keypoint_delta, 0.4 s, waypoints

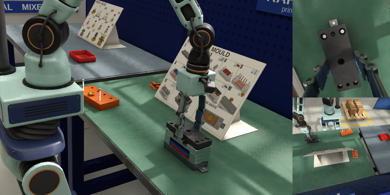R 164 450 858, 0 100 0, -84 0 -54, 57. Base. Camera 548, 3 39 92, 100 -8 0

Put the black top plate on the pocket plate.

R500503500492500495509500505 B500500500
